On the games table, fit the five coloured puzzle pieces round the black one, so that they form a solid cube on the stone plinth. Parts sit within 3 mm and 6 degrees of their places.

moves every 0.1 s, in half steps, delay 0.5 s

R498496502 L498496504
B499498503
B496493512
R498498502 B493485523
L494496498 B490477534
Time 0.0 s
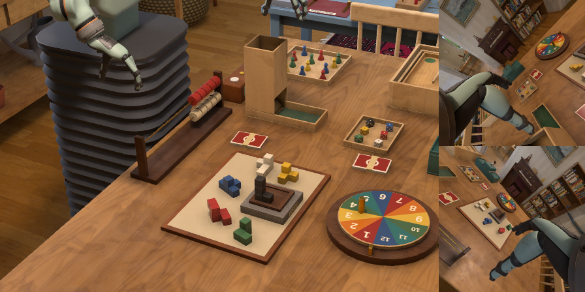C532 R439682614500600500589500455080t513490603i518589604m503590605e375581643 L535673680500600500411500546081t513510603i518411604m503411605e518673751

B487471545
B485465554
B483460561
B481456567
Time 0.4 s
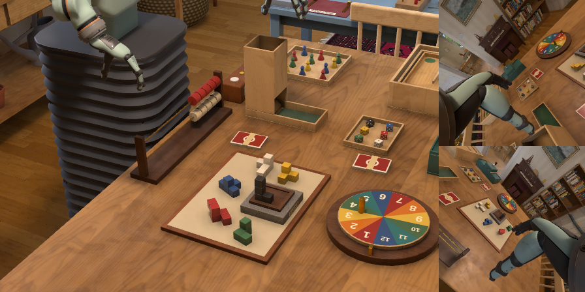C532 R441681613500600500591500458080t513490603i518589604m503590605e375581639 L535673683500600500409500542081t513510603i518411604m503411605e514673752

B480453572
B480451575
B480451575
B480451574
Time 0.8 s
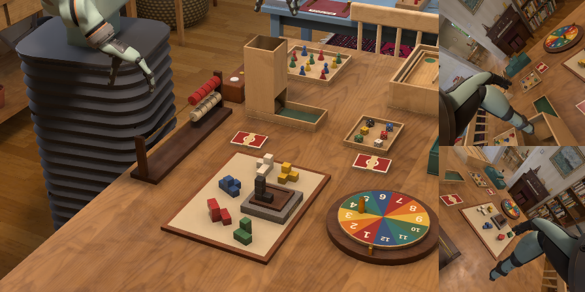C532 R448681607500600500596500473080t513490603i518589604m503590605e380581622 L530673690500600500404500527081t513510603i518411604m503411605e498673756

B480453572
B481456567
B483460561
B485465553
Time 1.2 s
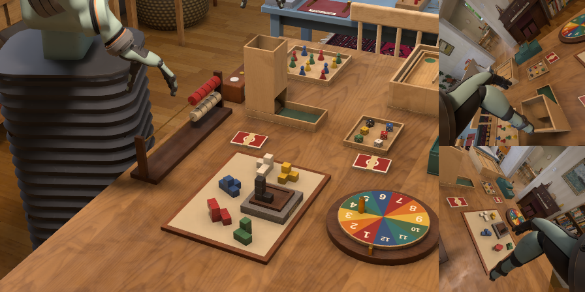C532 R460681600500600500600500496080t513490603i518589604m503590605e391581599 L521673700500600500400500504081t513510603i518411604m503411605e475673757

B488472544
B490479534
B493485523
B497492511
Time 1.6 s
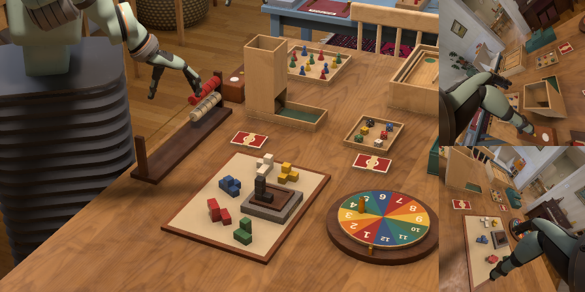C532 R473682596500600500599500517080t513490603i518589604m503590605e405581582 L511673707500600500401500483081t513510603i518411604m503411605e454673754

hold
hold
hold
hold
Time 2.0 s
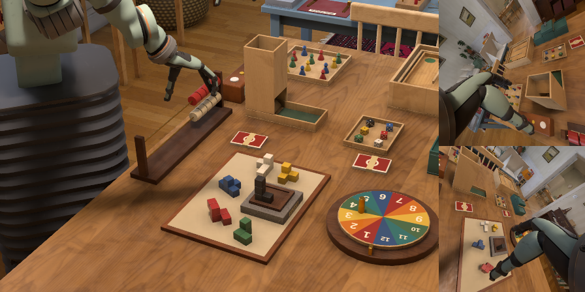C532 R480682596500600500596500528080t513490603i518589604m503590605e414581574 L505673710500600500404500472081t513510603i518411604m503411605e444673750

hold
hold
Ri499500500m500493500
Ri497500500m500474495
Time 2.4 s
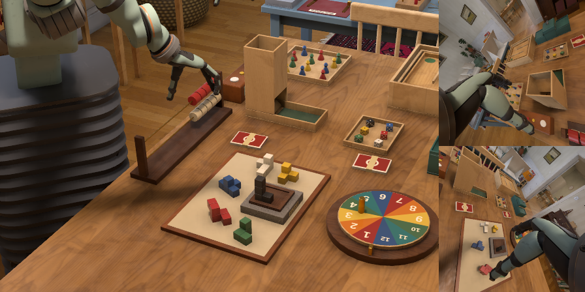C532 R480681597500600500596500528080t513490603i518589604m503590605e414581573 L506673711500600500404500472081t513510603i518411604m503411605e444673750

Ri496500500m501455478
Ri496500500m502456461
Rm501474463
Rm500491481
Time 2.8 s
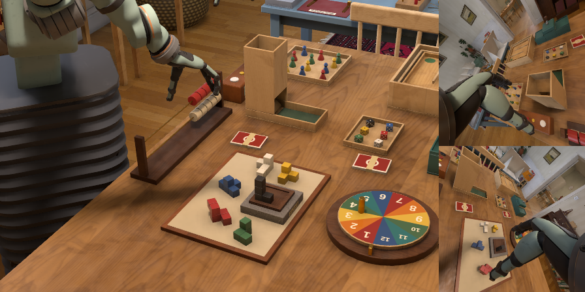C532 R480682596500600500596500528080t513490603i518589604m503588605e414581573 L505673710500600500404500472081t513510603i518411604m503411605e444673750

Rm501498492
hold
R500500504t500503501i500497501
R512512507506504502500t500508501i500491501
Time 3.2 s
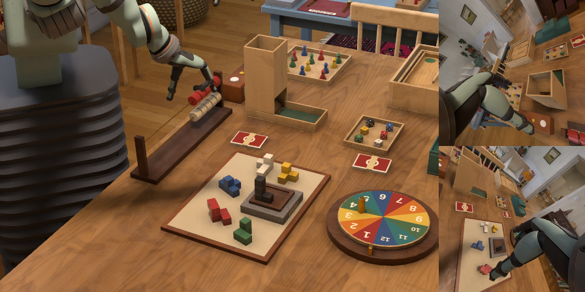C532 R480682596500600500596500528061t513490603i513588604m505538571e414581573 L505673710500600500404500472081t513510603i518411604m503411605e444673750

R529526510516510503500t500511501i500488501
R545540513526518504500t500512501i500490500
R555552517532524506500t500511500
R559556520534530504500t500511500i500494499
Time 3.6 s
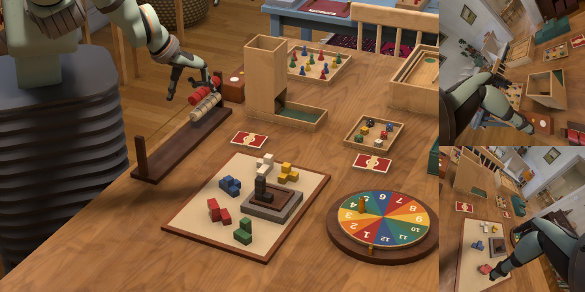C532 R480682596500600500596500528059t513490603i513587605m505536563e414582573 L505673710500600500404500472081t513510603i518411604m503411605e444673750

R559556522532534502500t500511500i500490500
R560556524520540499500t500500499i500499500
R562556526504544498500t500508499i500492499m500500498
R562554530484542499500t500500499i500497500m500500499
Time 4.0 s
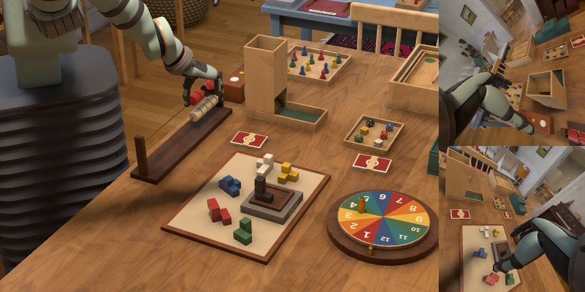C532 R492693600497597522599500513037t513505605i513574606m506536563e425594563 L506673710500600500404500472081t513510603i518411604m503411605e444673750

R562556530470536504500t500504500i500495500
R562556530463530510500t500505500i500495500
R562556532459526513500t501517497i502483496m500500498
R562556534457524515500t500502500i500497499m500500501
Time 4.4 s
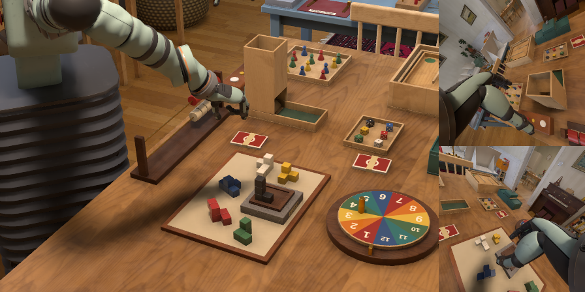C532 R504704605504594534599501486029t513511604i513568606m506536563e435620553 L505673710500600500404500472081t513510603i518411604m503411605e444673750

R562558534457520517500i499505501e589586603
R558558530463516514500t499493502
R552556525471514512500
R529550514480508507500
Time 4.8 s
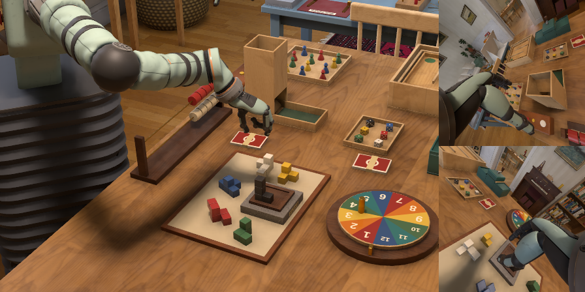C532 R520720611500600504592501461011t513522603i514554604m506536561e452651559 L506673710500600500404500472081t513510603i518411604m503411605e444673750

R510536505490502503500t500499500
R502518500
hold
hold
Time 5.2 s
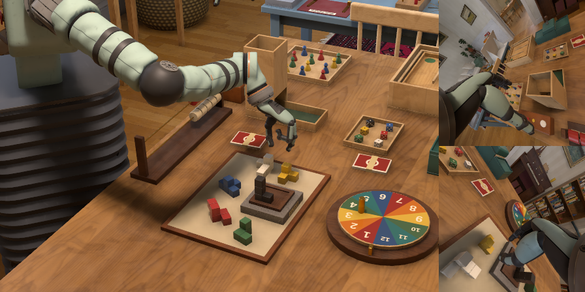C532 R532734616487597481586501449021t513516605i513563606m506536563e468667581 L506673710500600500404500472081t513510603i518411604m503411605e444673750

hold
hold
hold
R498494502
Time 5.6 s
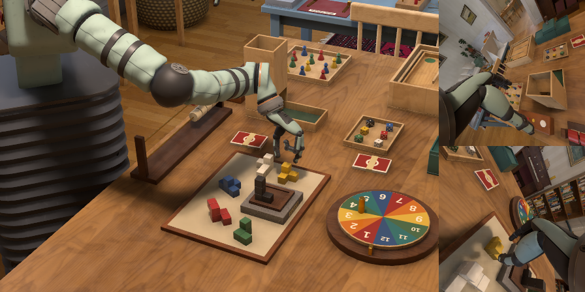C532 R533738616487597478586500449021t512516605i512563606m506536563e469671586 L505673710500600500404500472081t513510603i518411604m503411605e444673750

R496492502
R496492502
hold
hold
R498506504
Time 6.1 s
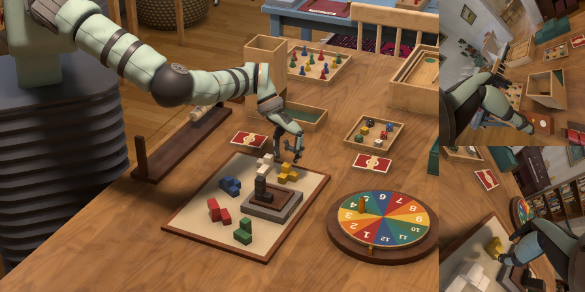C532 R533738616487597478586500449021t512516605i512563606m506536563e469671586 L506673710500600500404500472081t513510603i518411604m503411605e444673750

R498518506498500500500t500504500i500495500
R498522502t500506500i500493500
R498520498i500493500
R496514498t500505500i500492500
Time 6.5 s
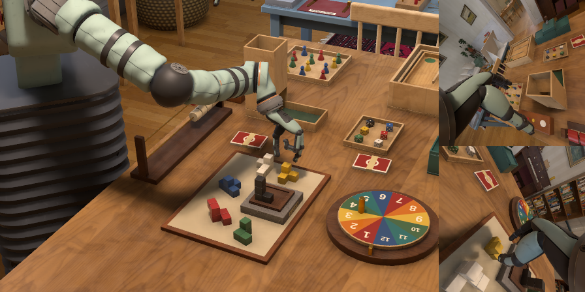C532 R533738616487597478586500449021t512516605i512563606m506536563e469670586 L506673710500600500404500472081t513510603i518411604m503411605e444673750

R496508500t500505500i501492500
Rt500505500i501492500
R498498500t500502500i500497499
Rt501506498i501492497m500500499
